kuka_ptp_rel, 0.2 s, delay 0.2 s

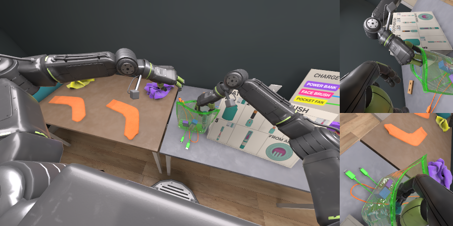R joints 69 26 -67 85 84 -81 -36, 492 -55 152, 1 -20 -98, 0 98 -20, 16, tips 15 29 124, 23 60 125, 6 62 125, -10 43 56, -22 42 51. L joints 102 59 -100 117 91 -32 -27, 492 122 277, 47 -11 -88, -17 96 -22, 49, tips 15 -15 125, 23 -79 125, 6 -79 126, -10 -41 66, -22 -39 60. Torso joints 455. Base. Camera 97 21 617, 59 17 -79, 27 -96 0

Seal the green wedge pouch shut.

R: GRIP(1.8)
L: GRIP(49.7)
